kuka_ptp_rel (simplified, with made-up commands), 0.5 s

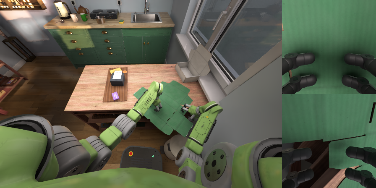R joints 31 -20 42 86 156 120 60, 449 -337 792, 30 15 -94, 58 75 31, 47, tips 18 -31 130, 18 32 131, -18 32 131, -18 -32 131. L joints -31 7 46 44 142 120 -139, 485 -69 781, -4 -5 -100, -64 -76 6, 40, tips 18 28 131, 18 -27 130, -18 -26 130, -18 28 131. Torso joints 682. Base. Camera 103 5 1518, 57 5 -82, 9 -100 0

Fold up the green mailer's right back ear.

R: PTP_REL {A1 2.46, A2 5.66, A3 0.35, A4 -7.74, A5 2.44, A6 8.42, A7 -6.02}
R: GRIP(47.8)
R: SET_thumb({thumb_x -0.1, thumb_y -1.5, thumb_z 0.4})
L: PTP_REL {A1 0.05, A2 -0.10, A3 0.11, A4 0.06, A5 -0.03, A6 0.06, A7 -0.08}
L: GRIP(41.7)
L: SET_middle({middle_x 0.0, middle_y -1.0, middle_z 0.1})
